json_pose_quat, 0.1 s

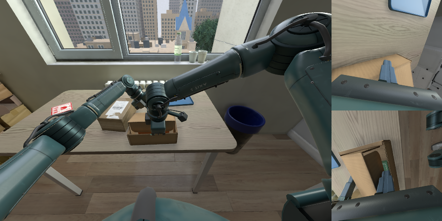R 439 -28 90, 28 -1 -96, -96 9 -28, 0. L 594 -20 68, -11 -58 -80, -24 -77 59, 0. Base. Head -8 38. Camera 115 -12 448, 78 -11 -61, -14 -99 0
{"right": {"position": [0.439, -0.028, 0.090], "rotation": [0.102, -0.668, 0.731, -0.098], "gripper": 0.000}, "left": {"position": [0.594, -0.020, 0.068], "rotation": [0.313, 0.941, -0.131, -0.015], "gripper": 0.000}, "base": [0.000, 0.000, 0.000], "head": [-0.142, 0.659]}

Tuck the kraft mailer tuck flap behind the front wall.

{"right": {"position": [0.429, -0.026, 0.092], "rotation": [0.096, -0.669, 0.732, -0.089]}, "left": {"position": [0.593, -0.020, 0.068], "rotation": [0.313, 0.941, -0.132, -0.016]}}
